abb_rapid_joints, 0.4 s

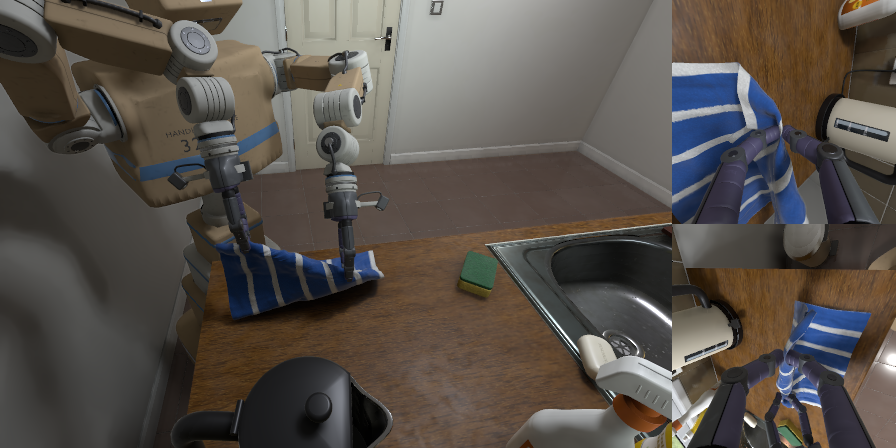R joints 140 9 -119 107 -69 15 36, 450 -173 159, 42 -16 -89, -72 53 -44, 0, tips 0 -7 147, 0 7 148. L joints 103 -2 -101 64 -48 -5 -61, 582 -50 89, 52 -42 -75, 58 -48 66, 0, tips 0 4 147, 0 -11 148. Torso joints 467. Camera 850 -376 540, -53 57 -63, 73 69 1
T_ROB_R: MoveAbsJ [140.2,9.1,-118.8,107.1,-69.3,15.3,36.2], vmax, fine, tool0;
T_ROB_R: g_MoveTo 0.0;
T_ROB_R: Set_thumb [0.0,-6.6,147.0];
T_ROB_R: Set_index [0.0,7.5,148.0];
T_ROB_L: MoveAbsJ [103.0,-1.5,-101.0,63.7,-48.1,-5.0,-61.1], vmax, fine, tool0;
T_ROB_L: g_MoveTo 0.0;
T_ROB_L: Set_thumb [0.0,3.8,147.2];
T_ROB_L: Set_index [0.0,-10.6,147.9];
Set_torso [467.0];

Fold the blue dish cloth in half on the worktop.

T_ROB_R: MoveAbsJ [139.0,7.9,-119.4,104.7,-68.9,14.9,35.1], vmax, fine, tool0;
T_ROB_R: Set_thumb [0.0,8.6,139.9];
T_ROB_R: Set_index [0.0,-14.6,136.7];
T_ROB_L: MoveAbsJ [99.6,-4.4,-102.4,58.6,-43.2,-8.5,-61.6], vmax, fine, tool0;
T_ROB_L: Set_thumb [0.0,-19.6,131.5];
T_ROB_L: Set_index [0.0,24.4,125.4];
